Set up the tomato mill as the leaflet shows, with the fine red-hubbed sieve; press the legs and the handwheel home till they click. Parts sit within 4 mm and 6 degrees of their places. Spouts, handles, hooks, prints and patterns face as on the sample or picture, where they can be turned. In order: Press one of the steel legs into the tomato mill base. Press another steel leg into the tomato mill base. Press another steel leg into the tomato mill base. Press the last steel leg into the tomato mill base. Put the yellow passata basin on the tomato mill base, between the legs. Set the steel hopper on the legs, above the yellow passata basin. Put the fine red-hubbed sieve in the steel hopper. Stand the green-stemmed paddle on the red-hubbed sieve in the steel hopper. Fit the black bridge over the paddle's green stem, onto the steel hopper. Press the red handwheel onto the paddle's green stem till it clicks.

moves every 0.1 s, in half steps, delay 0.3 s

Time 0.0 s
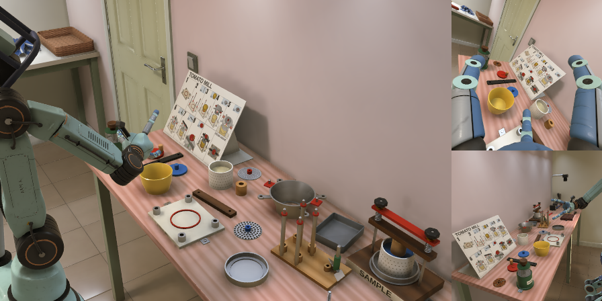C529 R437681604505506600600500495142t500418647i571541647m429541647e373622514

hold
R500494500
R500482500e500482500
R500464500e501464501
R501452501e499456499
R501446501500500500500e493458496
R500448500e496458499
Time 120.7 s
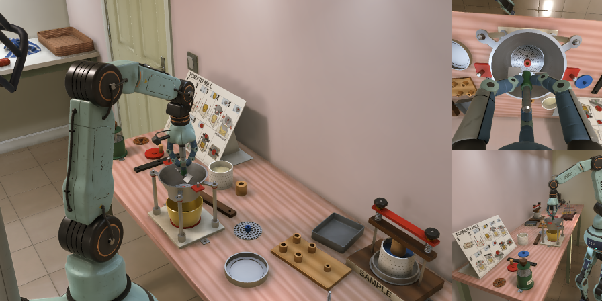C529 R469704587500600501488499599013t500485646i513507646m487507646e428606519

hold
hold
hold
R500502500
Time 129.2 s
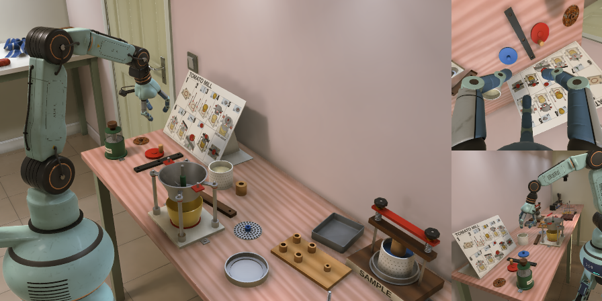C529 R436694674516595527537469587058t500463646i532519647m468519646e378605591

R496528504500530511500
R496538504500542514500
R494544506502550516500
R493548507502556518500
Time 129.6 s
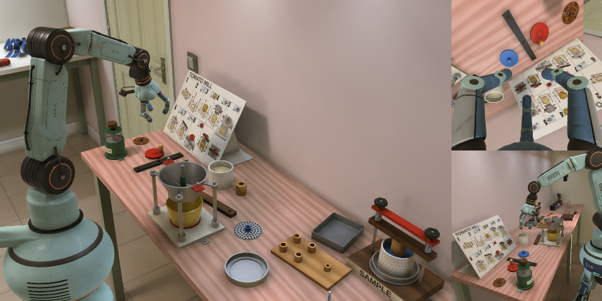C529 R435697674515595526546470583058t500463646i532519647m468519646e378605592

R493550507500558517500
R493550507499558516500
R493550507499560516500
R493548507499560516500
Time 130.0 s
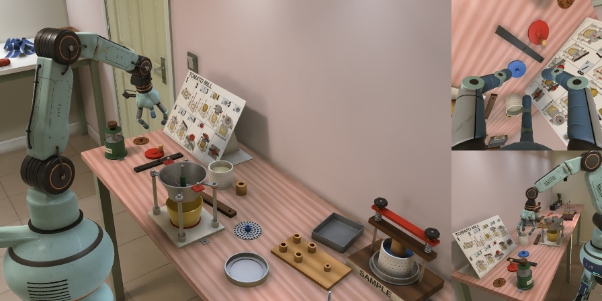C529 R434708676512597520581479555058t500463646i532519647m468519646e382608600

R493548507500558514500
R493550507499558513500
R493548507497558511500
R493548507497560511500
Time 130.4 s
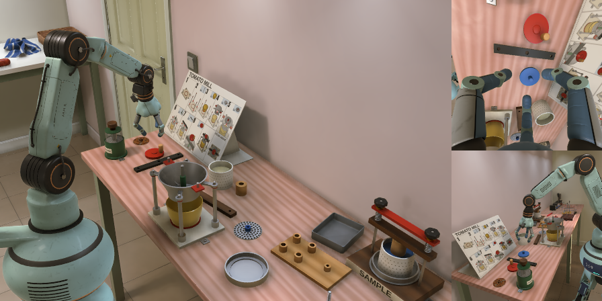C529 R432717677509599514598488519058t500463646i532519647m468519646e385611605

R493548507496560510500
R493550507496560510500
R493550507494558509500
R494550506494560509500
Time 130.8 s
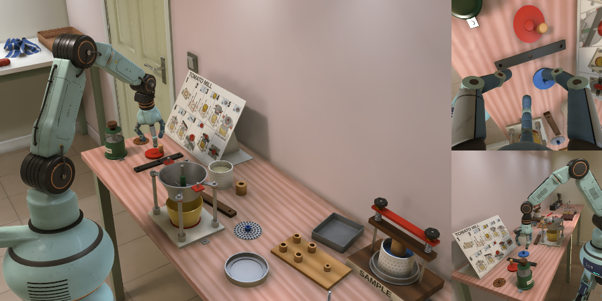C529 R431728678506599509597497474058t500463646i532519647m468519646e388616612

R493546504496556507500
R494538506496548504500
R496530504496536501500
R497520503497524503500
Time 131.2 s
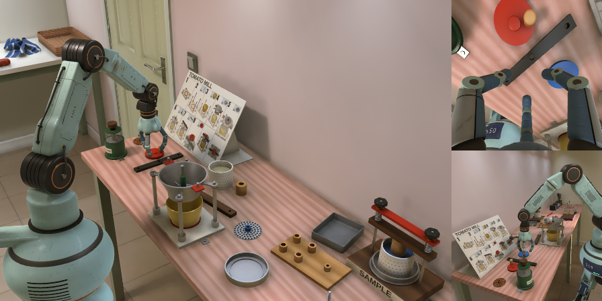C529 R429740680501600503573501432058t500463646i532519647m468519646e393623621

R499510501499514501500
hold
hold
hold
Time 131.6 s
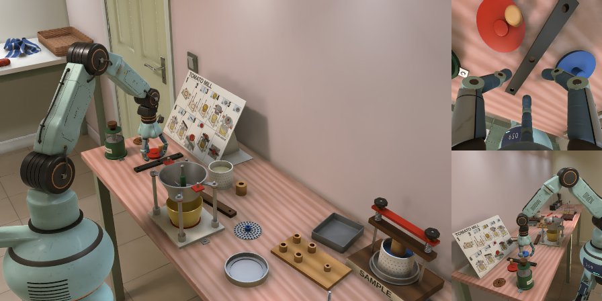C529 R428745681500600500558500419058t500463646i532519647m468519646e394626624

hold
R506504503
R510508504
R509516503
R503524503
R500534500
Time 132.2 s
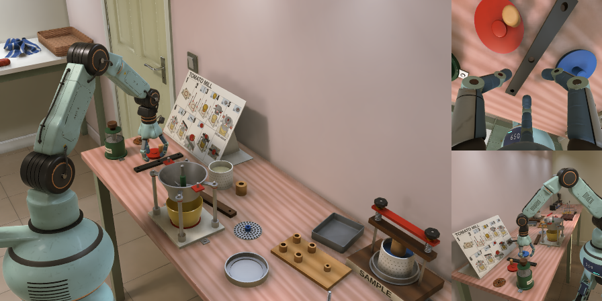C529 R429746681500600500557500418058t500463646i532519647m468519646e395627625

R500540500
R500534500
R500526500
R499514499
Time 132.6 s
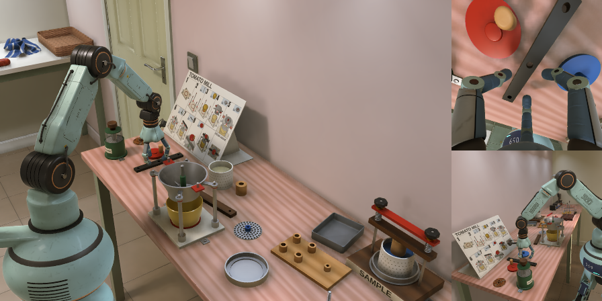C529 R430752681500600500557500418058t500463646i532519647m468519646e397631628

hold
Rm499500501
R500504500
hold
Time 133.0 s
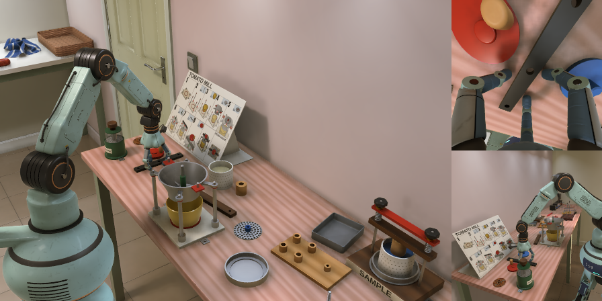C529 R430756681500600500557500418058t500463646i532519646m469518646e397632629

hold
Rt500511500i490495500m509494500
hold
Rt500512500i490494500m510494500
Rt500501500i499499500m501499500
Rt500505498i495497498m505497498
Rt500508497i491494496m510494496
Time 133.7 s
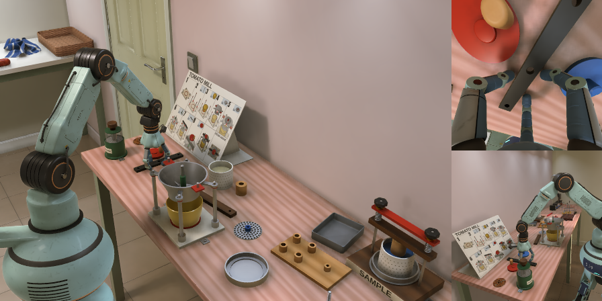C529 R430756681500600500557500418045t500470647i527516646m473516646e397632629

Rt500510496i489494495m511493495
R500504500500500500500t500510497i490494496m510493496
Ri492494497m507494497
Ri494493498
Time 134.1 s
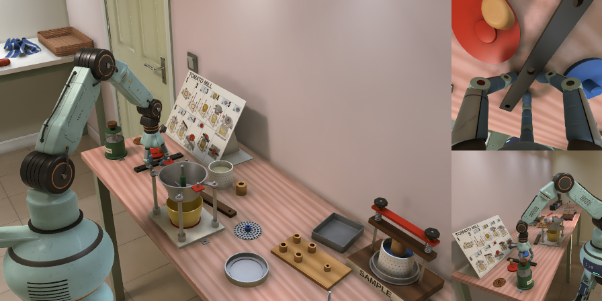C529 R430756681500600500557500418034t500473646i521513645m479513645e397632629

hold
R501494499
R501478499
R501452499t500511496i495493497m505493497
R501428496501498499500
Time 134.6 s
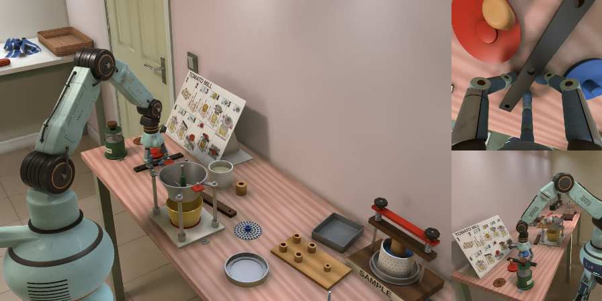C529 R430756681500600500557501418033t500474646i520513645m480513645e397632629

R505410489503494497500
R511400474504488496500
R518402459507482493500i495492497m505492498
R523410444510476490500
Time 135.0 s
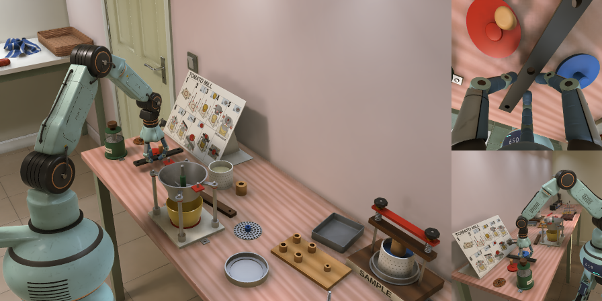C529 R430746681500600501558500418033t500474646i520513645m480513645e395627625

R526422436510472487500t500510497i492494496m508494497
R529430430510470484500
R530438426507468484500
R531438422505466486500
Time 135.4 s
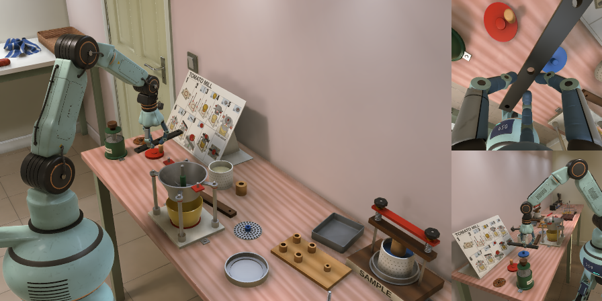C529 R434723671506599508570502429033t500473646i520513645m480512645e387612605

R533440423501466487500
R534440422497466486500
R537440419493464487500
R535442417490464490500
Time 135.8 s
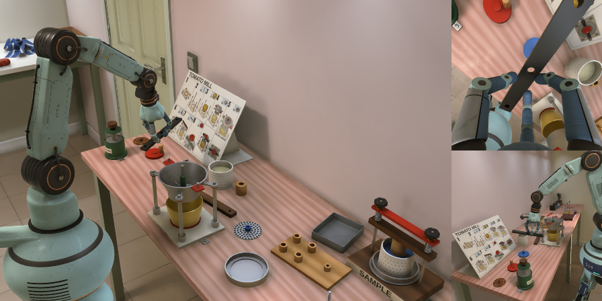C529 R440711657513598516584498446032t500474647i519513645m480513645e381606592

R537444419489466492500
R537448422487466493500
R535454420486466495500
R537462419484464496500
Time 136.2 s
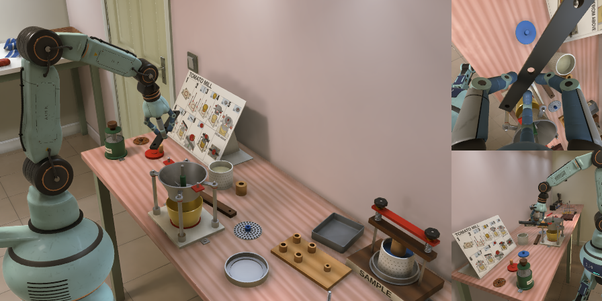C529 R448698639517597517595488470032t500474647i519513645m481513645e373602581

R537470422484464499500
R538480420484466502500
R538492420485466505500
R537504422486464506500
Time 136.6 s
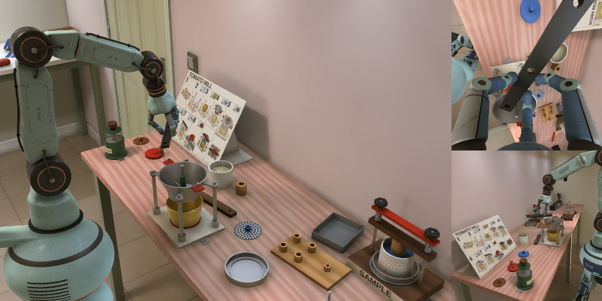C529 R457687619517598513598482501032t500474647i519513645m481513645e370602578

R535518423486466509500
R535528423487466510500
R534534427489468512500
R531534433492470511500
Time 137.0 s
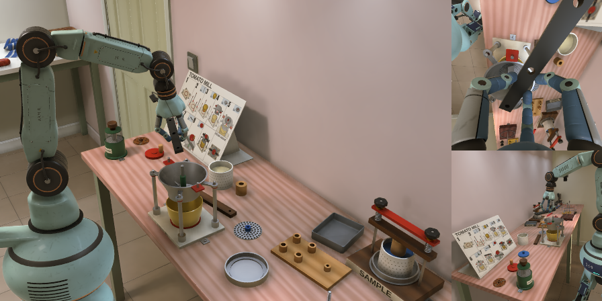C529 R464686602512599507595487528032t500474647i519513645m481513645e377602579

R523530447493476510500t500510496i494493497
R515524462494482506500
R510516479497490503500i493494496
R504506493499496501500
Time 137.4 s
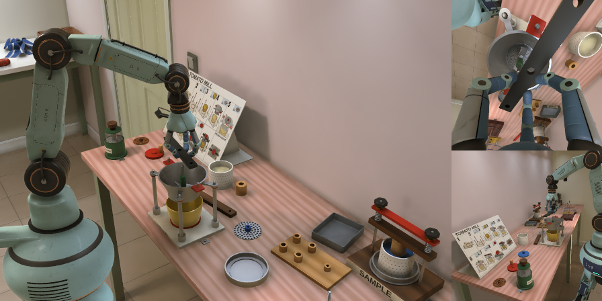C529 R471692589503600503588496548032t500474647i519513645m481513645e386604579

hold
R499500501
hold
hold
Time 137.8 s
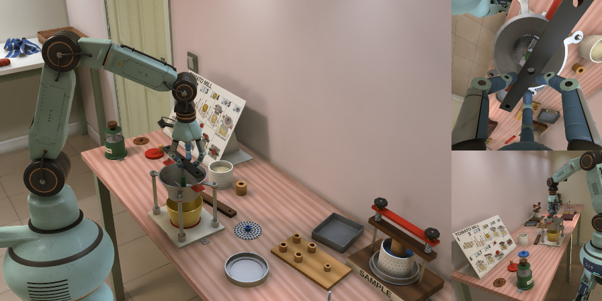C529 R473696583499600500583500556032t500474646i519513645m481513645e392605579

R500500500
R500502500499500501500
R500506500497500503500
R499506501497500503500
R499506501497500503500
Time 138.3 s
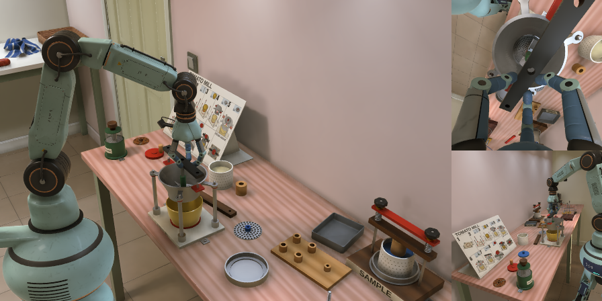C529 R473696583500600500583500556032t500474646i518513644m481513645e392605579

R499508499
R499510499
R500510500
R500510500
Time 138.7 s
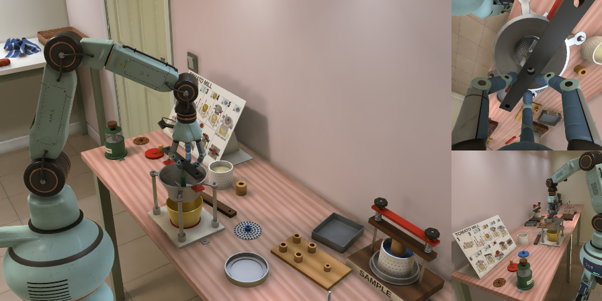C529 R473697583498600498583503556032t500474646i518513644m481513645e393605579

R500510500
R500508500
R500508500
R500510500
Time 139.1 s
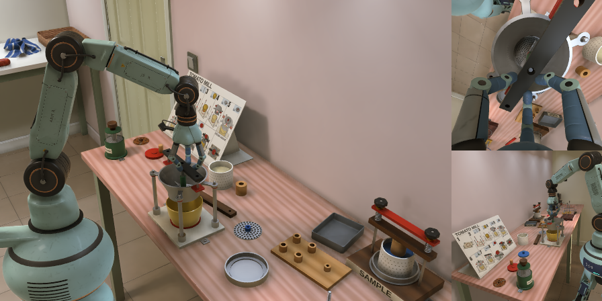C529 R472700583497600498583504556032t500474646i518513644m481513645e394606579

R500510500
R500510500
R500510500
R500510500
